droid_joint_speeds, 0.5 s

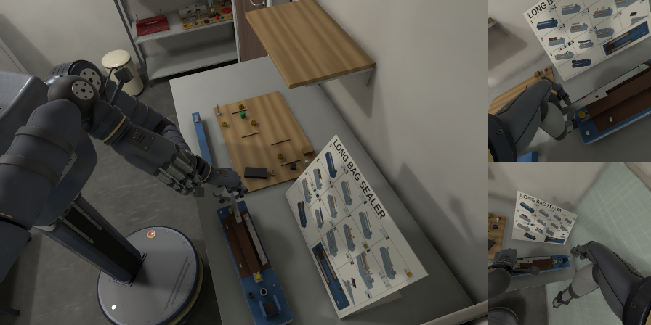R joints 116 15 -82 111 81 -98 94, 440 29 439, 0 0 -100, 100 0 0, 96, tips 15 -12 123, 21 106 124, 4 106 125, -13 107 122, -28 104 102. L joints 16 24 -34 120 -4 -98 74, 492 170 108, 12 -15 -98, -82 -58 -1, 5, tips 18 -33 107, 19 -59 108, 7 -45 63, -10 -43 56, -22 -42 51. Torso joints 809. Camera 728 -245 931, -24 55 -80, 95 30 -8

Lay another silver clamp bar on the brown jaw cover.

[0.00, 0.00, 0.00, 0.00, 0.00, 0.00, 0.00, 0.00, 0.000, 0.000, 0.000, 0.000, 0.000, 0.000, 0.000, 0.000, 0.000, 0.000, 0.000, 0.000, 0.000, 0.000, 0.000, 0.30, -0.52, -0.27, -0.47, -0.26, -0.11, 0.11, 0.99, 0.000, 0.000, 0.000, 0.000, 0.000, 0.000, 0.000, 0.000, 0.000, 0.000, 0.000, 0.000, 0.000, 0.000, 0.000, -0.001]
